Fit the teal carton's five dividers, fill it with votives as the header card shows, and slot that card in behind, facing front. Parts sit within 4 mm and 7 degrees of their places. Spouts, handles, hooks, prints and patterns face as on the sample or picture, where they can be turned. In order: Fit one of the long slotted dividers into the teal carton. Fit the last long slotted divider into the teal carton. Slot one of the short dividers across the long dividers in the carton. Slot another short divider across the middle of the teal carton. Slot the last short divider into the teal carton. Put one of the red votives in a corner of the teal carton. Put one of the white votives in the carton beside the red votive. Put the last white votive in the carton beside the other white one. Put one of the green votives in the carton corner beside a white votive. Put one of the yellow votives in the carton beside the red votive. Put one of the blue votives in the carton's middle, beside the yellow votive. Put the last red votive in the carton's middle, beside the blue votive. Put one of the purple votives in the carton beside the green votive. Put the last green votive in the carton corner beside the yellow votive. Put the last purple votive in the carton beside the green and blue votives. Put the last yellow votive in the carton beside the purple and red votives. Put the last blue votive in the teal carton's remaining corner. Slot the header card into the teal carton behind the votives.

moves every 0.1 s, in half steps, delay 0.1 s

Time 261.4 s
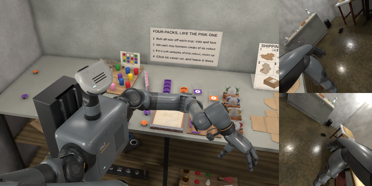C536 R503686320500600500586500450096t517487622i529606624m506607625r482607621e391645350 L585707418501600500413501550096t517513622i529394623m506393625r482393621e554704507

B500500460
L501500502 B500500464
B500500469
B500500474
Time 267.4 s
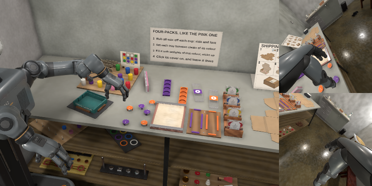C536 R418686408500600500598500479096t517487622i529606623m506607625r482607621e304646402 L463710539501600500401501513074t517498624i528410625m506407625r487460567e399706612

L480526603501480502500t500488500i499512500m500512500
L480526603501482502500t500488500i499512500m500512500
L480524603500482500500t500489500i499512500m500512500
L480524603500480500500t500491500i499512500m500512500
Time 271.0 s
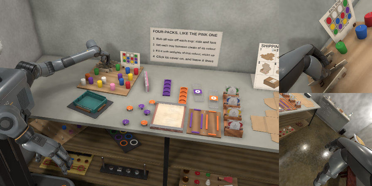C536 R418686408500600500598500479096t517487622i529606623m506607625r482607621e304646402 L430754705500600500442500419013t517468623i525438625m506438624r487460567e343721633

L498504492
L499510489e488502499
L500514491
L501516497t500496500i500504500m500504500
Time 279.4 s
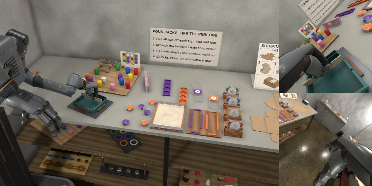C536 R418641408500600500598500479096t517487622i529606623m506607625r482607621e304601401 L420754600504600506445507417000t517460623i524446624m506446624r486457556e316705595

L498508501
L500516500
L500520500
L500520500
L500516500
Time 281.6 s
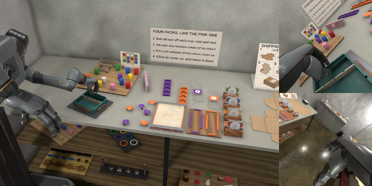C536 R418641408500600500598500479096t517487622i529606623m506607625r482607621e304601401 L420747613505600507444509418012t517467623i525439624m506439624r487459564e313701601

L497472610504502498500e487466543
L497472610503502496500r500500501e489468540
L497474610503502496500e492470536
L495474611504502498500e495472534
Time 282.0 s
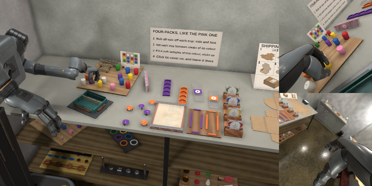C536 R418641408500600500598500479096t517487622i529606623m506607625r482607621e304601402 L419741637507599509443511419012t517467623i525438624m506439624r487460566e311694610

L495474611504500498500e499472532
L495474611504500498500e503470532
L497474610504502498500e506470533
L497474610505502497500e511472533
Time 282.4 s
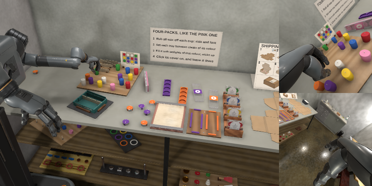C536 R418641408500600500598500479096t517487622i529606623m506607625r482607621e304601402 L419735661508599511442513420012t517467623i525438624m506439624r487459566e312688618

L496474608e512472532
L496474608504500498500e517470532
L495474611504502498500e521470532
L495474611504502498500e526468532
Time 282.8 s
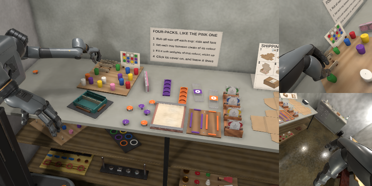C536 R418641408500600500598500479096t517487622i529606623m506607625r482607621e304601402 L418731681509599513441516421012t517467623i525438624m506439624r487459566e314683623

L496474608504502495500e530468532
L496472608
L494474609504500498500
L496476608504502500500
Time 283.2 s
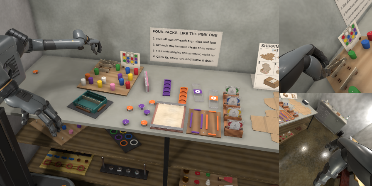C536 R418641408500600500598500479096t517487622i529606623m506607625r482607621e304601402 L417725705512598514440518422012t517467623i525438624m506439624r487459566e321675630

L498480603504502498500
L498486590504500498500
L496494574504500500500
L497502549
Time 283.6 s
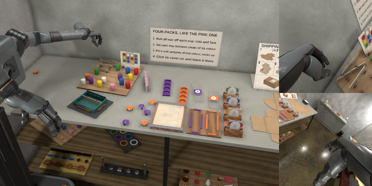C536 R418641408500600500598500479096t517487622i529606623m506607625r482607621e304601402 L417720727513598515439520423012t517467623i525438624m506439624r487459566e334668636

L498508526502500499500
L498508510502500499500
hold
hold
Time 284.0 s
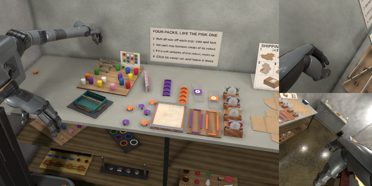C536 R418641408500600500598500479096t517487622i529606623m506607625r482607621e304601402 L416721735514598517439522424012t517467623i525438624m506439624r487459566e342667637

hold
hold
R500504500 L500504500
R500514500e500514500 L500514500e499510503
R500528500e500532500 L500528500e496526502
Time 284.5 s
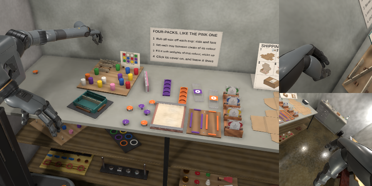C536 R418641408500600500598500479096t517487622i529606623m506607625r482607621e304601402 L416722734513598517439522424012t517467623i525438624m506439624r487459566e342667637

R500540500e500544500 L500540500e498540501
R500550500e498544501 L502550499e504546498
R500554500e498540501 L502554499e505548497
R500546500e498540501 L500548500e502544499
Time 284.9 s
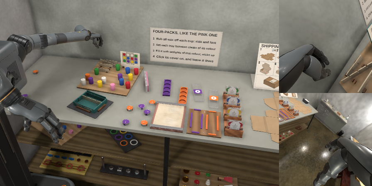C536 R418650408500600500598500479096t517487622i529606623m506607625r482607621e304609402 L416730734513598517439522424012t517467623i525438624m506439624r487459566e342675637

R499542498e500542500 L498542501e500542500
R499540498e500542500 L498540501e500542500
R500542500e500542500 L499540498e500542500
R500540500e500540500 L500540500e500540500
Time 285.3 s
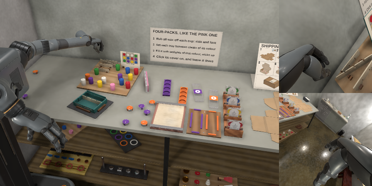C536 R418660408500600500598500479096t517487622i529606623m506607625r482607621e304618402 L416740734513598517439522424012t517467623i525438624m506439624r487459566e342684637

R500540500e500540500 L500540500e500540500
R500538500e500540500 L500536500e498538501
R500532500e502542499 L500530500e496536502
R500520500e502536499 L500520500e495528503
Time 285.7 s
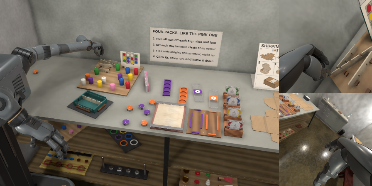C536 R418669408500600500598500479096t517487622i529606623m506607625r482607621e304626402 L416749734513598517439522424012t517467623i525438624m506439624r487459566e342693637

Re502518499
hold
hold
hold
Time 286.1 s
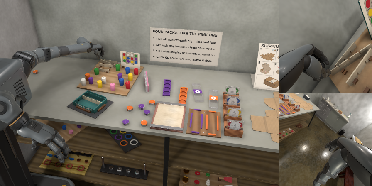C536 R418671408500600500598500479096t517487622i529606623m506607625r482607621e304631402 L417751734513598517439522424012t517467623i525438624m506439624r487459566e341696637

hold
L504512498
L507522496
L505526497
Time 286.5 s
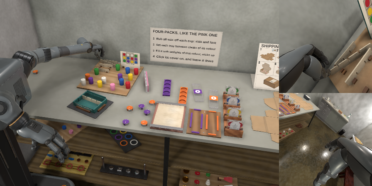C536 R418671408500600500598500479096t517487622i529606623m506607625r482607621e304631402 L417753734513598517439522424012t517467623i525438624m506439624r487459566e342697637

R500500500 L502524499t500499500i500502500m500502500
L500522500501502502500t500496500i500504500m500504500
L500518500
L500508500500500500500i500504500m500504500
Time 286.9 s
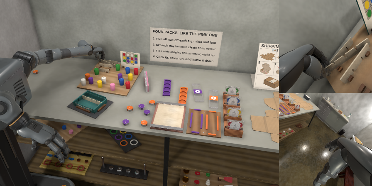C536 R418671408500600500598500479096t517487622i529606623m506607625r482607621e304631402 L418759734513598517438522424006t517465623i525441624m506442624r487459566e345700636

Lt500497500i500504500m500504500
Lt500497500i500504500m500504500
Lt500497500i500505500m500504500
Lt500498499i500501499m500501499
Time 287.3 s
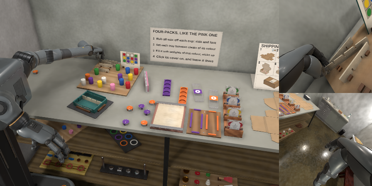C536 R418671408500600500598500479096t517487622i529606623m506607625r482607621e304631402 L417759734513598517439521424001t517463623i524445625m506445625r487459566e345700636

Lt501491497i500504498m500503498r500500498
Lt502485494i500506497m500506497r500500497
Lt502484494i499507497m500507497
Lt502484494i499508497m500508496r500500497
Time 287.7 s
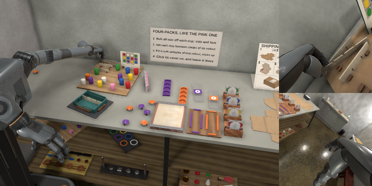C536 R418671408500600500598500479096t517487622i529606623m506607625r482607621e304631402 L417759734513598517439521424000t517461623i524446624m506446624r487459564e345700636

R499492498e500492500 L500492500r500500497e500492500
R499478498e500478500 L500478500e500478500
R500464500e500466500 L500464500r500500497e500464500
R500454500e501462497 L499454498e496458500
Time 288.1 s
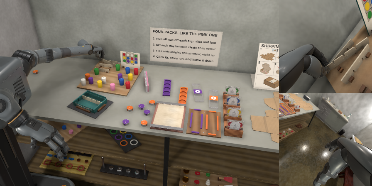C536 R418667408500600500598500479096t517487622i529606623m506607625r482607621e304627402 L417754734513598517439521424000t517461623i524446624m506447624r487459561e345695636

R500448500e501460497 L499448498e494454501
R500452500e500458500 L500452500r500499498e498456501
R500460500e500460500 L500458500e500460500
R500462500e500460500 L500462500e500460500
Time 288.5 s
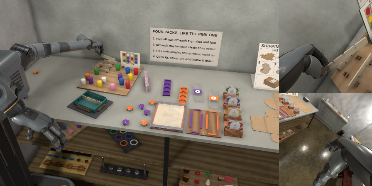C536 R418656408500600500598500479096t517487622i529606623m506607625r482607621e304618401 L417744734513598517439521424000t517461623i524446624m506447624r487459558e344686636

R500460500e500460500 L500458500r500499498e500458500
R499458498e500458500 L500456500e500458500
R499458498e500458500 L500458500e500458500
R500462500e498458501 L500462500e502460499
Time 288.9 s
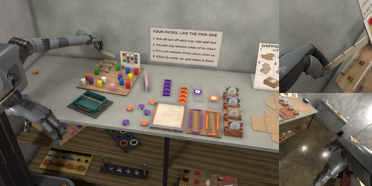C536 R418648408500600500598500479096t517487622i529606623m506607625r482607621e304611401 L417736734513598517439521424000t517461623i524446624m506447624r486458556e344679636

R500464500e498458501 L502464499e502462499
R500470500e498458501 L502470499e505464497
R500482500e498470501 L500484500e505478497
R500496500
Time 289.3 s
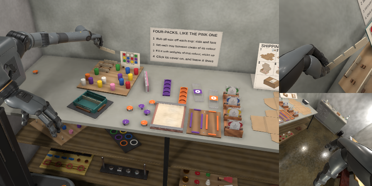C536 R418641408500600500598500479096t517487622i529606623m506607625r482607621e304602401 L418729734513598517439522424000t517461623i524446624m506447624r486458556e345671636

hold
L500498500
hold
hold
L501500488
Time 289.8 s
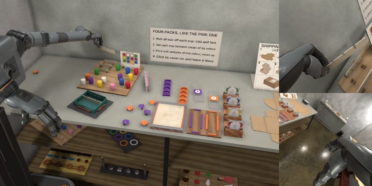C536 R418641408500600500598500479096t517487622i529606623m506607625r482607621e304601402 L417729734513598517439521424000t517461623i524446624m506447624r486458556e345670636

L499504469
L499512442498498501500
L498514415
L496516398497498499500
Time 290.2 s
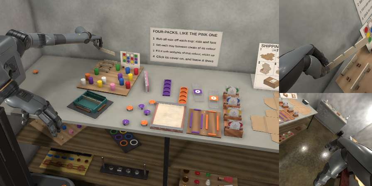C536 R418641408500600500598500479096t517487622i529606623m506607625r482607621e304601402 L417730727512598517439521424000t517461623i524446624m506447624r486458556e337672635

L495516392496498500500
L496516389496498502500
L493516388496498502500
L490516387
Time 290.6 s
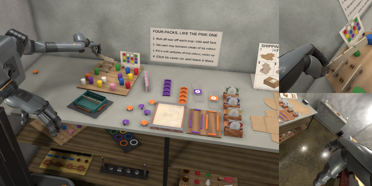C536 R418641408500600500598500479096t517487622i529606623m506607625r482607621e304601402 L416733705512598516440520422000t517461623i524446624m506447624r486458556e322680628

L489516388496498502500e453526459
L488516387496498502500e456522460
L485516386496498502500
L484516389
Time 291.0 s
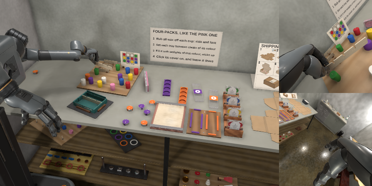C536 R418641408500600500598500479096t517487622i529606623m506607625r482607621e304601402 L414736681511598515442518421000t517461623i524446624m506447624r486458556e311686619

L482516389496500502500
L480516389495500503500e466516452
L478516390495498503500e466512452
L475516389e468512449
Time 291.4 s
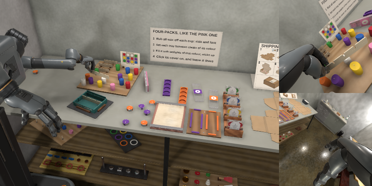C536 R418641408500600500598500479096t517487622i529606623m506607625r482607621e304601402 L409739657510599514443517420000t517461623i524446624m506447624r486458556e303691608

L473514390e467510445
L474512391496500502500e469508446
L473512392496498502500e471504445
L471514393e471500445
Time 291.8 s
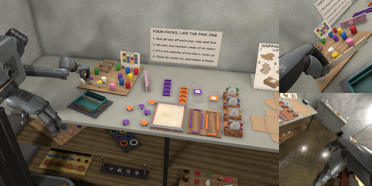C536 R418641408500600500598500479096t517487622i529606623m506607625r482607621e304601402 L404742633509599512444515419000t517461623i524446624m506447624r486458556e296694596

L470516396496498502500e472488469
L474518408e478484489
L479520425e484490486
L484522448e490496489
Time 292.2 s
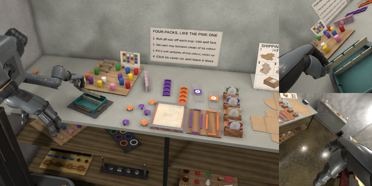C536 R418641408500600500598500479096t517487622i529606623m506607625r482607621e304600402 L398745611508599511445514418000t517461623i524446624m506447624r486458556e290692588

L490520469e497498504
L495514487e500498509
Le501498506
hold
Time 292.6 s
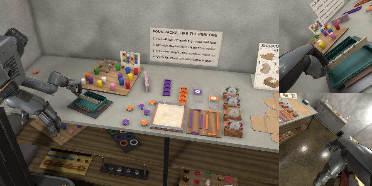C536 R418641408500600500598500479096t517487622i529606623m506607625r482607621e304601402 L395750604508599511445513418000t517461623i524446624m506447624r486458556e289691588

L500500500
hold
L502504499
L501508502
L501510502
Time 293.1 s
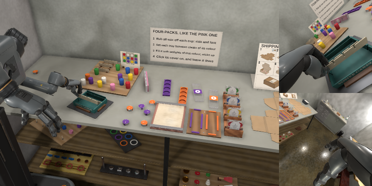C536 R418641408500600500598500479096t517487622i529606623m506607625r482607621e304601402 L395750603508599510445513418000t517461623i524446624m506447624r486458556e289691588

L500508500
L500506500
hold
hold
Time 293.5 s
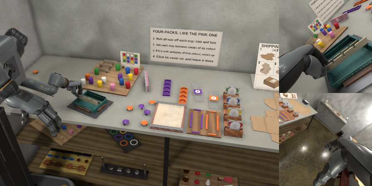C536 R418641408500600500598500479096t517487622i529606623m506607625r482607621e304601402 L395752604508599510445513418000t517461623i524446624m506447624r486458556e290692587

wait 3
L500504500
L500508500
L500512500
L500510500
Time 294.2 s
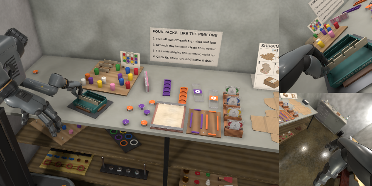C536 R418641408500600500598500479096t517487622i529606623m506607625r482607621e304601402 L395753604507599510445513418000t517461623i524446624m506447624r486458556e290692587

hold
hold
hold
L499508498
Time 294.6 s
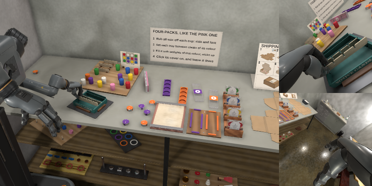C536 R418641408500600500598500479096t517487622i529606623m506607625r482607621e304601402 L395754604508599510445513418000t517461623i524446624m506447624r486458556e290692587

L500514500
L500510500
hold
hold
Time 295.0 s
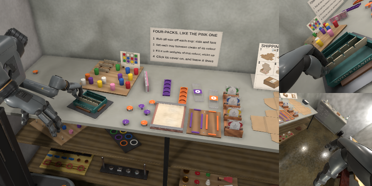C536 R418641408500600500598500479096t517487622i529606623m506607625r482607621e304601402 L395756604508599510445513418000t517461623i524446624m506447624r486458556e290692587

L500502500t501492498i500504499m500503499
L500504500t500501500i500501500m500501500
Li500499500m500499500
Lt500501500i500498500m500498500
Lt500501499i500497499m500497500
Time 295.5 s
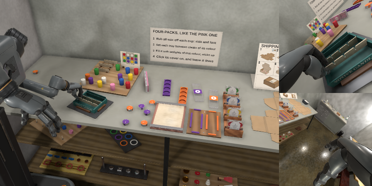C536 R418641408500600500598500479096t517487622i529606623m506607625r482607621e304601402 L395756604508599511445513418001t517463623i524445624m506446623r486458556e290692587

L500500500t500502500i500497500m500496501
L501484502t500503500i500496500m500494501
L501466506
L510456524498498501500i500497500m500496500r500501504
